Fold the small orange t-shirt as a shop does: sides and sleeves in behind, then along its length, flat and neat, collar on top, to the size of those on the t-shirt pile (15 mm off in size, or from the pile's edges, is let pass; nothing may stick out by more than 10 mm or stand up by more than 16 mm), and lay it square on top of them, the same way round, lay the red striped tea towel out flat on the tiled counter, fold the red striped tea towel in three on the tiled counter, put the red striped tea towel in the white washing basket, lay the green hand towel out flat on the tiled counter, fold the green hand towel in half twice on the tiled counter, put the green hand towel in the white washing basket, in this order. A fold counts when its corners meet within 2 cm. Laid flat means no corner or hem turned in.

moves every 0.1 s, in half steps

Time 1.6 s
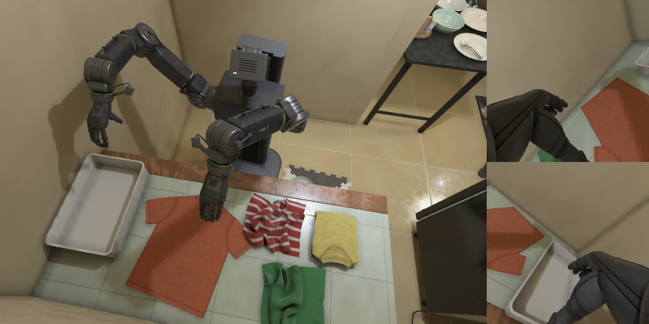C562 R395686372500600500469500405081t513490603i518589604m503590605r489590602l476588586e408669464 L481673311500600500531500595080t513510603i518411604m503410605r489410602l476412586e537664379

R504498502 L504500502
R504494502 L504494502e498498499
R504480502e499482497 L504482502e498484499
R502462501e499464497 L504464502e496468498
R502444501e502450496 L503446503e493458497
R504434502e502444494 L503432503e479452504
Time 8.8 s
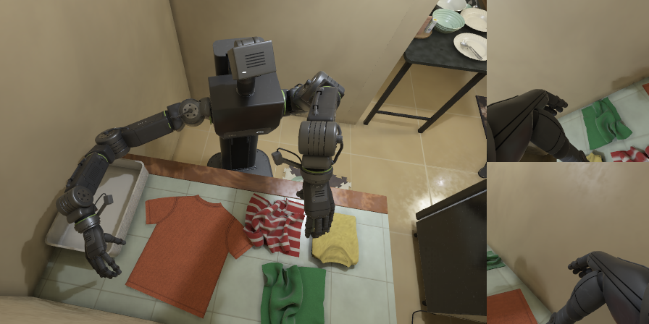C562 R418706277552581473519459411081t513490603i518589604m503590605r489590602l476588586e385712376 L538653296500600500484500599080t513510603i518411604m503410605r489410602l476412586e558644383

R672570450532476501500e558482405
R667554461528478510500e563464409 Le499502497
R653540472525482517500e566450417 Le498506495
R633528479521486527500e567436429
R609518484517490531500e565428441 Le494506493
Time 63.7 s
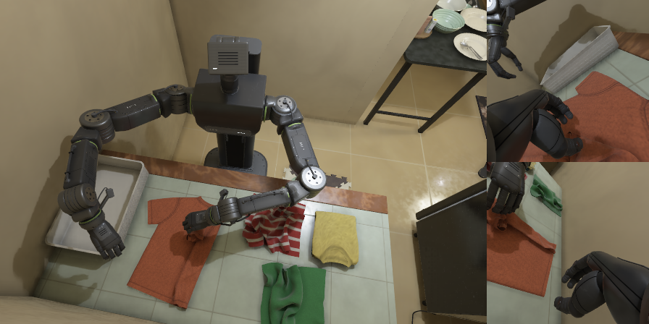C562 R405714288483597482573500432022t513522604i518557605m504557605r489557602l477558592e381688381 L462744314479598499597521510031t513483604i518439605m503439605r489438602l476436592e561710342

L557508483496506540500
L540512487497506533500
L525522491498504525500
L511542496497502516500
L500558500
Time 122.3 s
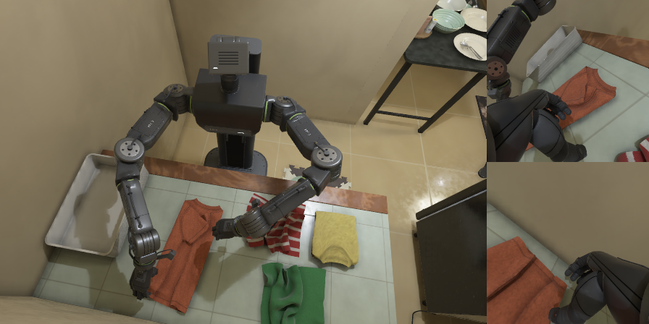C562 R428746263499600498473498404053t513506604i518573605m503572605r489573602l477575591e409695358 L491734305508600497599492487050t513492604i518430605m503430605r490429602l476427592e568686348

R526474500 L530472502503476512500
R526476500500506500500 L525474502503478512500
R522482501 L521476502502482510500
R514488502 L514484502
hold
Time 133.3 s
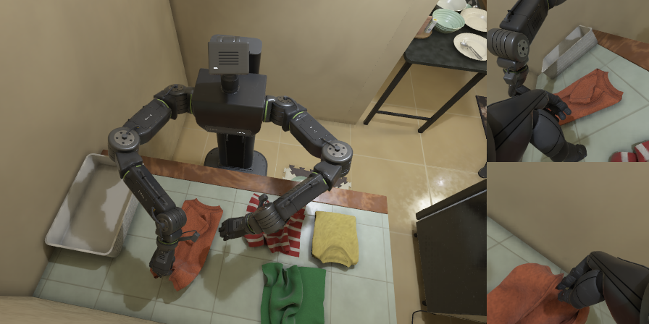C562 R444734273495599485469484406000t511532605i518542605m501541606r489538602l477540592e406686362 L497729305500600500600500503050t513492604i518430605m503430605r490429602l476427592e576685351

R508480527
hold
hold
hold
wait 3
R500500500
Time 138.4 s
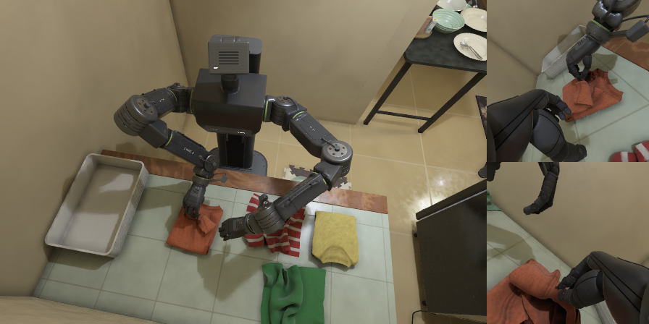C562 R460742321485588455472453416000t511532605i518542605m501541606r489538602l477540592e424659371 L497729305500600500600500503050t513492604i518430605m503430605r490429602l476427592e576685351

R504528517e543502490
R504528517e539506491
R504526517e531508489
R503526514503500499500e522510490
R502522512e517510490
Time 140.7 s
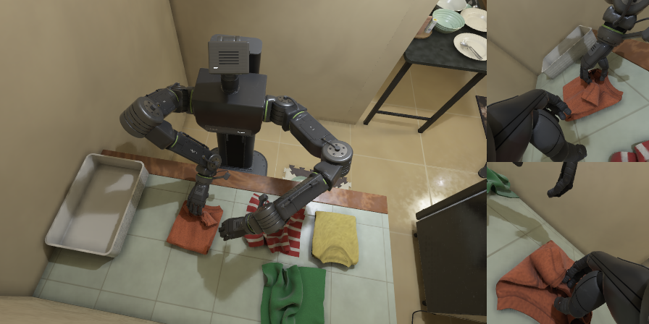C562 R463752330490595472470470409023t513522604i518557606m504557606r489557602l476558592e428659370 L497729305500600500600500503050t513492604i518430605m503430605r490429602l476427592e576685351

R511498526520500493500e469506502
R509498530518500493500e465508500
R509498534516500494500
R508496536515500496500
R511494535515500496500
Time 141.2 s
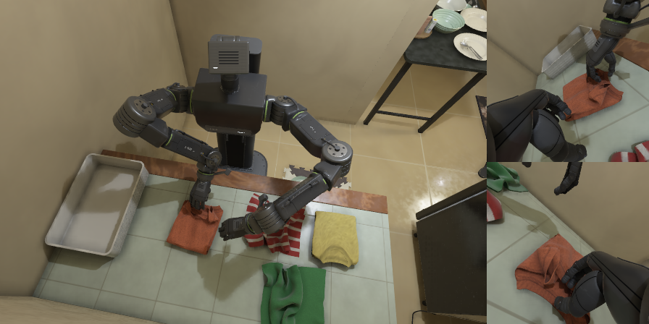C562 R466752336495599484469483406022t513522604i518557606m504557606r489557602l476558592e422659371 L497729305500600500600500503050t513492604i518430605m503430605r490429602l476427592e576685351

R510492533515500496500
R506490527512500497500
R501486522508500497500
R494478519506500496500
R488470519505500498500e483472534
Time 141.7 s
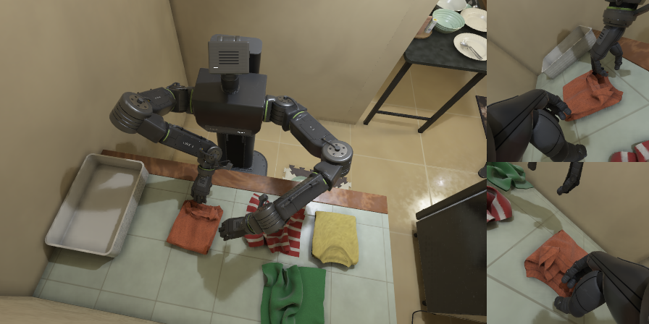C562 R467749342497600492469492405022t513522604i518557606m504557606r489557602l476558592e420657373 L497729305500600500600500503050t513492604i518430605m503430605r490429602l476427592e576685351

R483462519e478466541
R481456518503500499500e474466545
R478454515503500499500
R480458511
R484470506
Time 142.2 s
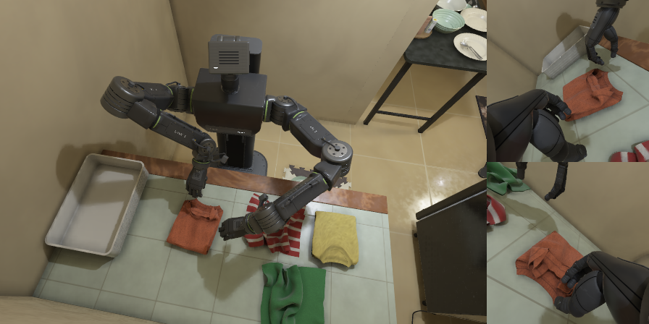C562 R464742345498600494469494405022t513522604i518557606m504557606r489557602l476558592e414651382 L497729305500600500600500503050t513492604i518430605m503430605r490429602l476427592e576685351

R491484505
hold
R499498502
hold
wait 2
R500500489505500498500t500497500i500502500m500502500r500502500l500503500
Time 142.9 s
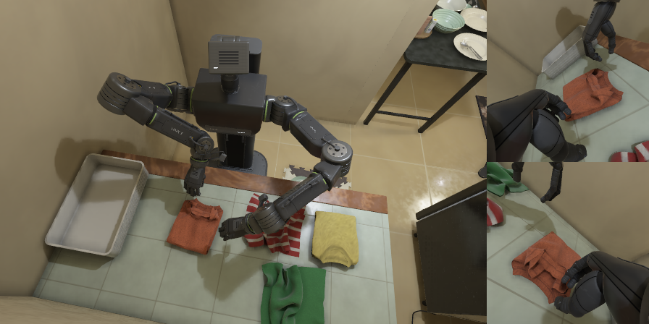C562 R462739345498600495469494405022t513522604i518557606m504557606r489557602l476558592e412650384 L497729305500600500600500503050t513492604i518430605m503430605r490429602l476427592e576685351

R501500477511500496500t500492500i500508500m500508500r500508500l500509500
R502500464515500496500t500487500i500513500m500513500r500512500l500514500
R504500460516500494500t500489500r500511500
R502500460518500494500
R502500460518500493500
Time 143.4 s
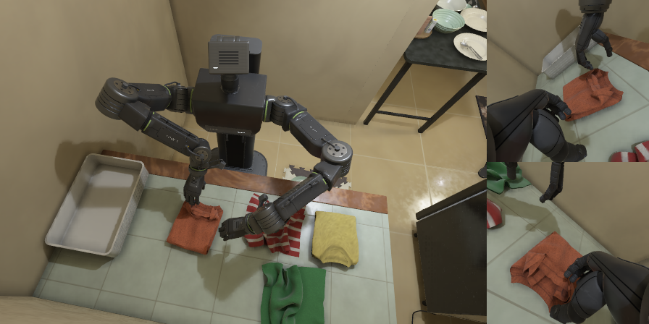C562 R463739339501600504469504405047t513510605i518569606m504570606r489570602l476572592e409654381 L497729305500600500600500503050t513492604i518430605m503430605r490429602l476427592e576685351

R502502460518500493500e493520482
R502502460518500493500
R502504460520498493500
R503504462521498492500
R500506465521500492500
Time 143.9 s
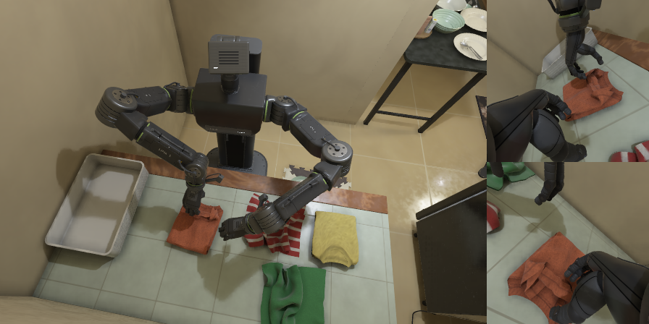C562 R464740330506598520470521407049t513508604i518570606m504570606r489571602l476573592e408659377 L497729305500600500600500503050t513492604i518430605m503430605r490429602l476427592e576685351

R498506469521500492500
R497508472523500492500
R496512474521500492500
R494522478
R494536482
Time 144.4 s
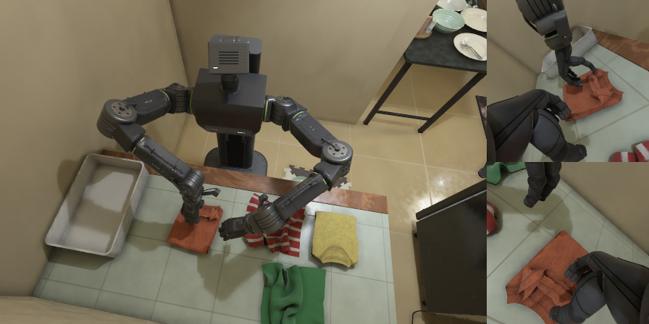C562 R463742325511593535471536411049t513508604i518570606m504570606r489571602l476573592e407666372 L497729305500600500600500503050t513492604i518430605m503430605r490429602l476427592e576685351

R495544487503500499500e509522480
R495544491
R498534499
R502520512
R506508527
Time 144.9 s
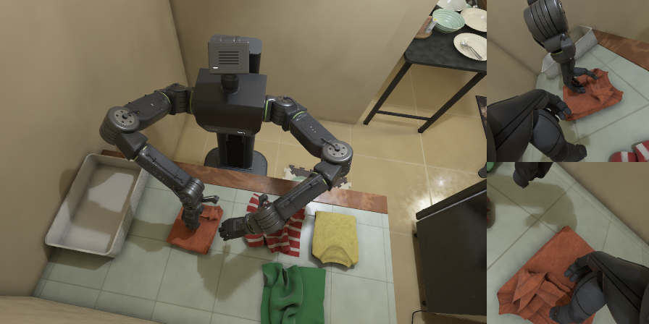C562 R463750322512592537471538412049t513508604i518570606m504570606r489571602l476573592e408669369 L497729305500600500600500503050t513492604i518430605m503430605r490429602l476427592e576685351

R512502538
R513500545
R514500548
R513500545
R513502540
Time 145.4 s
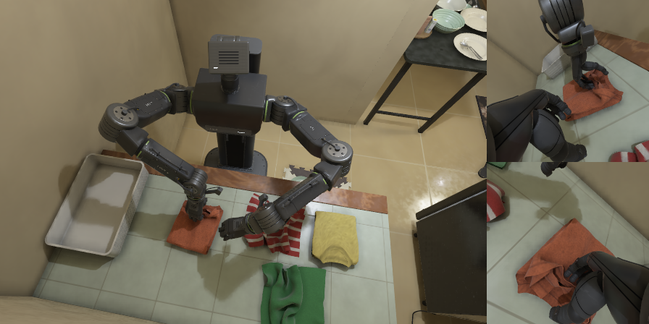C562 R465751331512593536471538412050t513508604i518570606m504570606r489571602l476573592e408667370 L497729305500600500600500503050t513492604i518430605m503430605r490429602l476427592e576685351

R512504538
R510504537e509490504
R509502534
R510502533
R510502533
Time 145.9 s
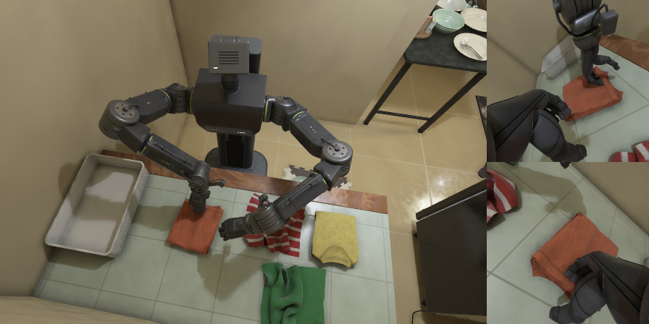C562 R468752338512593536471538412050t513508604i518570606m504570606r489571602l476573592e409665371 L497729305500600500600500503050t513492604i518430605m503430605r490429602l476427592e576685351

R509502530
R507502529
R508500527
R508500527
R508498527497500501500
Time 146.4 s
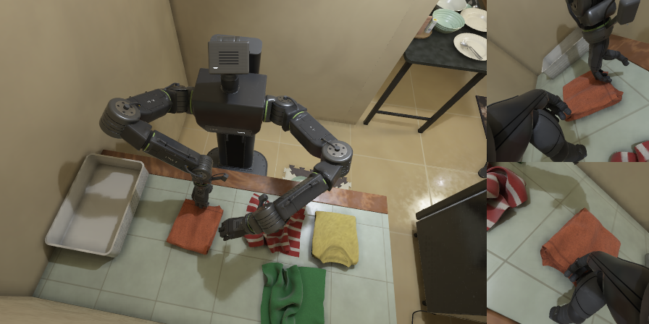C562 R470752344512593536471538412050t513508604i518570606m504570606r489571602l476573592e410663372 L497729305500600500600500503050t513492604i518430605m503430605r490429602l476427592e576685351

R503496528493500501500
R502492527489500504500
R497486527487500505500
R493482527485500504500
R491478527485500504500e504470526
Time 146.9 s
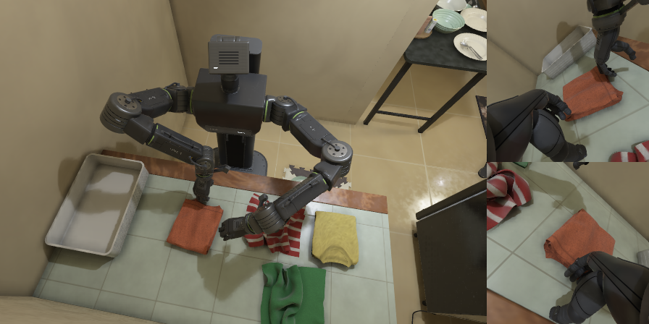C562 R470751348510595530471532410050t513508604i518570606m504570606r489571602l476573592e412659375 L497729305500600500600500503050t513492604i518430605m503430605r490429602l476427592e576685351

R487476525488500503500e502470527
R488474523489500504500e500472526
R487474520489500504500
R491482516
hold
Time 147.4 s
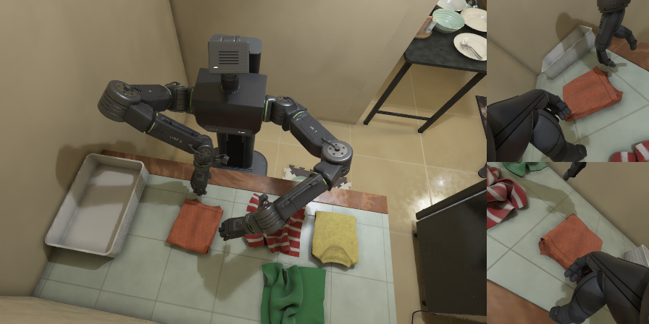C562 R467746353507598521470522407050t513508604i518570606m504570606r489571602l476573592e411654380 L497729305500600500600500503050t513492604i518430605m503430605r490429602l476427592e576685351

hold
hold
R489482489489500504500t500497500i500503500m500503500r500502500l501502500
R479466478480500507500t500492500i500508500m500508500r500508500l501506498
R468456462469500511500t500487500i500513500m500513500r500512500l500510496
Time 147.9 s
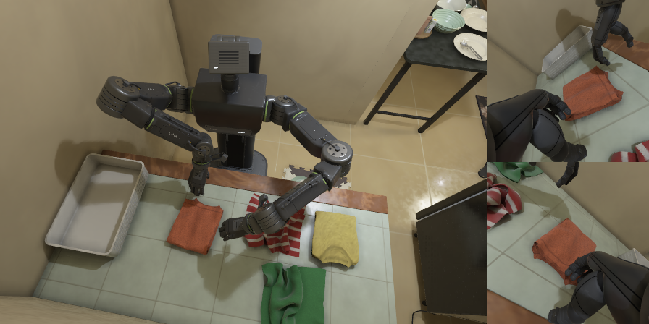C562 R465742351504599514469514406060t513503605i518576606m504576606r489576602l477577591e411652382 L497729305500600500600500503050t513492604i518430605m503430605r490429602l476427592e576685351

R463456454462500512500t500484498i500513499m500516499r500513500l500510496
R460466446458500512500t500489499i500509499l499509496
R461476440457500514500i500506499r500507500
R462492436457500514500e517500490
R465504435457500514500e524510475
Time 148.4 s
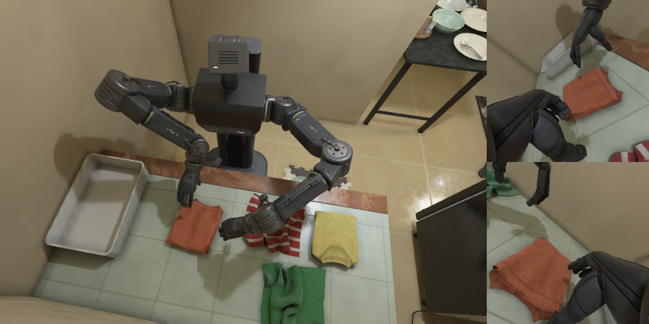C562 R457737337495599484470484406081t513490603i518588605m503590605r489590602l476588586e410649386 L496729305500600500600500503050t513492604i518430605m503430605r490429602l476427592e576685351

R470516437460500513500e527520463
R475522446465500511500e525528456
R483518462475500507500
hold
hold
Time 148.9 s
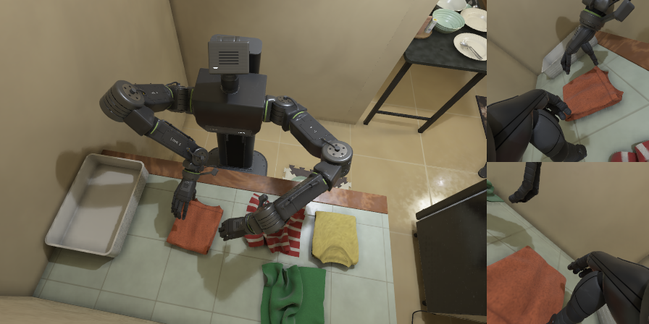C562 R453740327489593466471465411081t513490603i518588605m503590605r489590602l476588586e414653379 L497729305500600500600500503050t513492604i518430605m503430605r490429602l476427592e576685351

hold
hold
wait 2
Rt512507502i500505498m500502500
Rt537528499i502517492m500512498r500505498l500501499
Rt549553485i503525485m500524493r499513494l497504497
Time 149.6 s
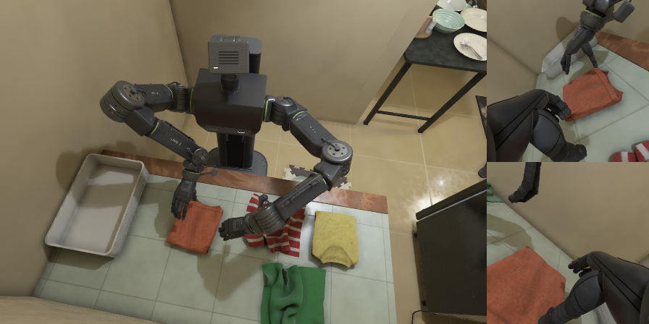C562 R453740327489593466471464411081t529498605i518593602m503594605r489591602l476588586e414653379 L497729305500600500600500503050t513492604i518430605m503430605r490429602l476427592e576685351

Rt534571468i504528478m500530486r497522488l494510492
Rt498571461i503517485m500524484r496525482l492511491
Rt483547471i502507493m500512491l494510490
Rt487520487i501503497m500506494r499508493
Rt493506496i500502497r500503497
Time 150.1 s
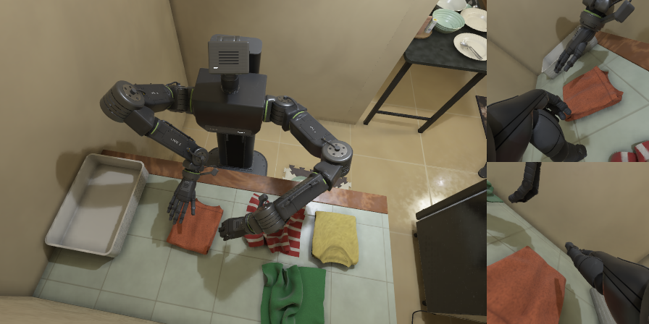C562 R453740327489593466471464411027t553583564i522619584m503627588r485620584l468601575e414653379 L497729305500600500600500503050t513492604i518430605m503430605r490429602l476427592e576685351

R499500502t495503499i500502497l499502498
R496510494t495502501
R492520483497500501500
R489530476495500502500t499500500r500499500l500501499
R486538472
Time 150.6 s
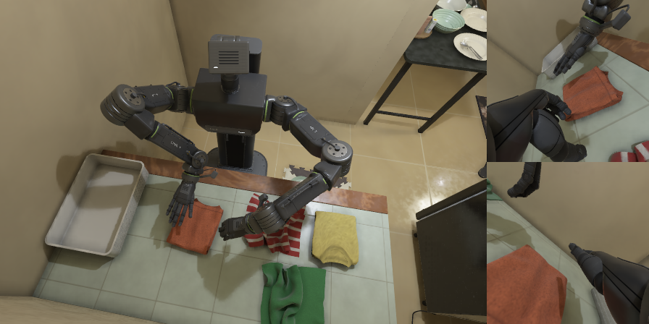C562 R452743325488593465471463412024t546587563i522619584m503628586r486619585l467604571e414656377 L497729305500600500600500503050t513492604i518430605m503430605r490429602l476427592e576685351

R487544470495500502500r499503497e509536465
R486550472495502502500e512540462
R489552476493500501500e513544460
R491554481493500501500r500500499e513548460
R494554484495500502500r500500499
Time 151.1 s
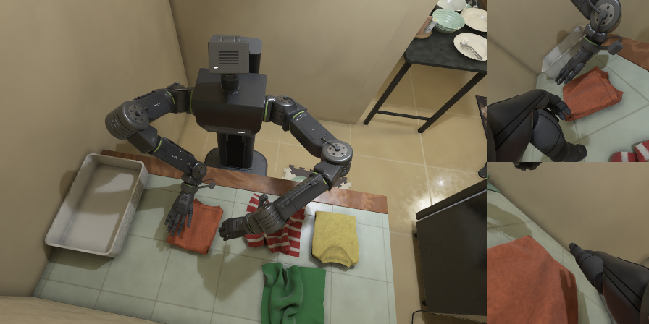C562 R449752319487592462472460413024t546587563i522619584m503628586r485621583l467604570e416664369 L497729305500600500600500503050t513492604i518430605m503430605r490429602l476427592e576685351

R494554489r501500500
R495548491r500503496
R495544496e495546476
R498530499
R499516502498500499500r500499500
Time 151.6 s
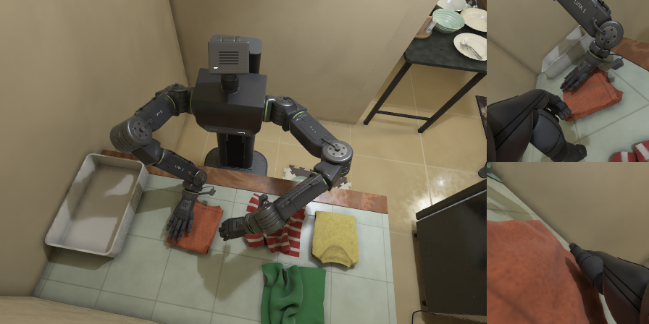C562 R448763316486591460472458414024t546587563i522619584m503628586r486619585l467604570e417673363 L497729305500600500600500503050t513492604i518430605m503430605r490429602l476427592e576685351

Rr500502497
hold
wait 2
R500500500
R500504500
R499508502
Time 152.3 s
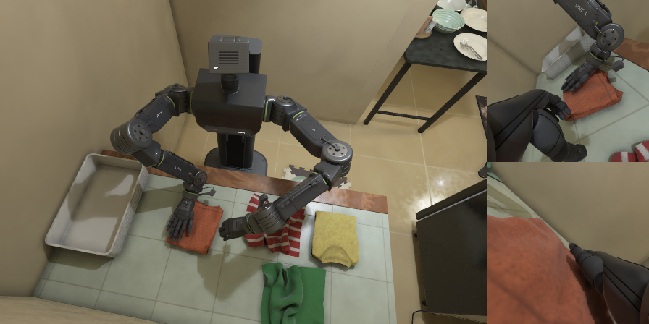C562 R448764316486591460472458414024t546587563i522619583m503628586r486619585l467604570e417674362 L497729305500600500600500503050t513492604i518430605m503430605r490429602l476427592e576685351

R499512502
R499512502
R499512502i500502497
R499512502e492516494
R499512502
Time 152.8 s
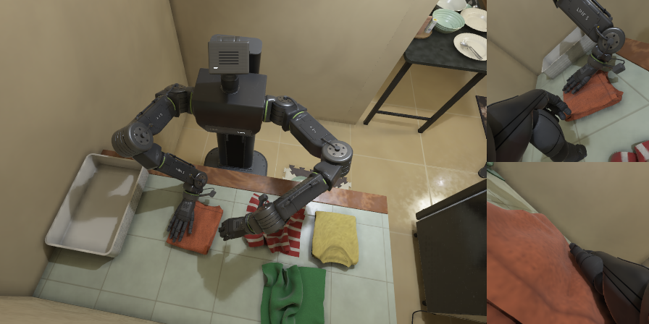C562 R448767316487591460472458414024t546587563i522619583m503628586r486619585l467604570e417677361 L497729305500600500600500503050t513492604i518430605m503430605r490429602l476427592e576685351

R499512502
R499512502
R499512502r500499500
R499512502r499503496
R499514502
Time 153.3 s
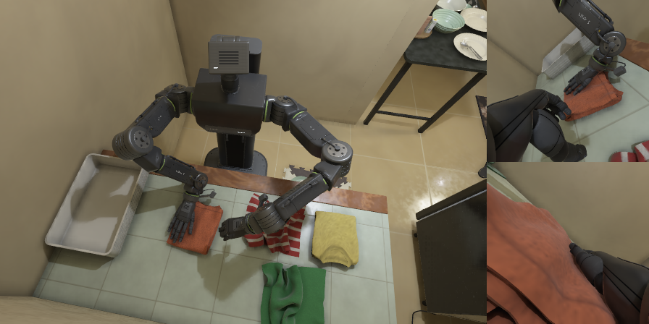C562 R448769316486590460472457414024t546587563i522619583m503629586r486618586l467604570e416680360 L497729305500600500600500503050t513492604i518430605m503430605r490429602l476427592e576685351

R499514502r499504494
R499514502i501503497r500501497
R499514502r500501497e493520495
R499514502i501502497r499501496
Ri500500499
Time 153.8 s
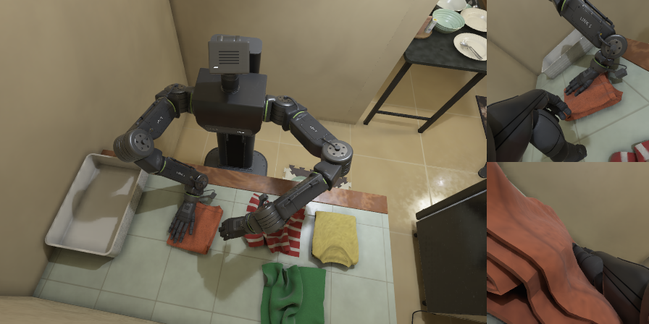C562 R448772316486590459472457414026t546587562i523622579m503630584r485624580l467604570e416683359 L497729305500600500600500503050t513492604i518430605m503430605r490429602l476427592e576685351

Ri500498501r499500497
R499500502500500500500m501498503
Ri500498502r499502497
R499500502502500501500i500497503m501497504r500499502
Rt501499501i500497503r501498505
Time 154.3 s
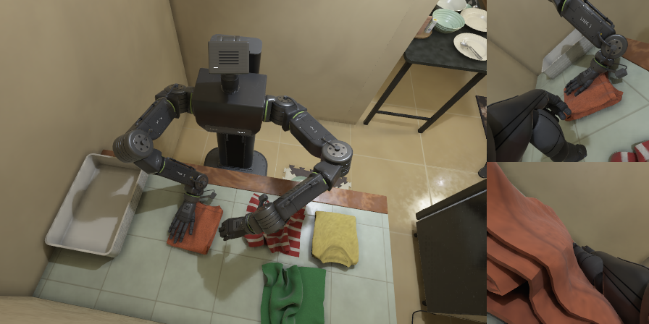C562 R448772316486590459472457415025t546588562i523621580m504630584r484625576l467604570e415683359 L497729305500600500600500503050t513492604i518430605m503430605r490429602l476427592e576685351

Ri500497503m500497504
Ri500497504
Rr500498503
R499504502503500499500t500499501m500497503
R499508502t499500501i500499502r500498503
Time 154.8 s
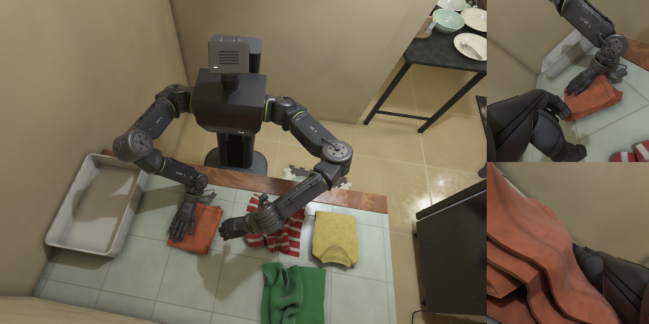C562 R448771316486590459472457414025t546587562i523619582m504629586r485623581l467604570e415683359 L497729305500600500600500503050t513492604i518430605m503430605r490429602l476427592e576685351

Rt498500501
R499510502t498501501i500499501
Rt498500500r501497503
R497510501t497500500m501496503r501497502
Rt498500500i500499502
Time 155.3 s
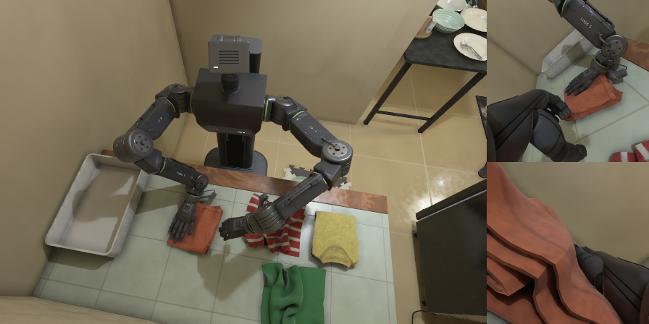C562 R448772316486590459472456415024t543588562i522621581m504629584r485622580l467604570e416683359 L497729305500600500600500503050t513492604i518430605m503430605r490429602l476427592e576685351

Rt498500501m501496504
R498510504t500500501r501497503
Rm500496505r500497504
Ri500499501
R497510501r500496505
Rt499499501i500498502m501495506r501496505
Ri500497503
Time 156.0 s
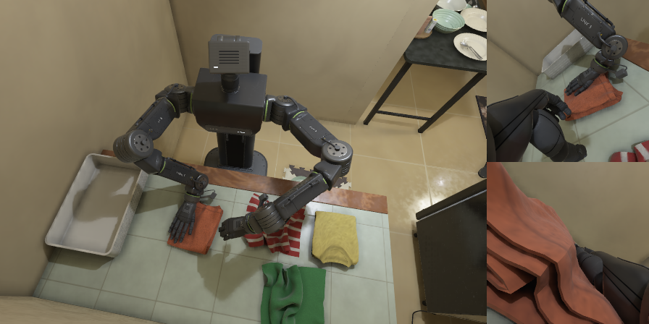C562 R448772316486590458472456415025t543588562i522621581m504630585r485623581l467604570e415684359 L497729305500600500600500503050t513492604i518430605m503430605r490429602l476427592e576685351

Rr501496505
Ri500497503m500495506
Rr500495505
Ri500497503m500494506
hold
R499498502
R499480502
R501462503507498499500i500498503r501496505
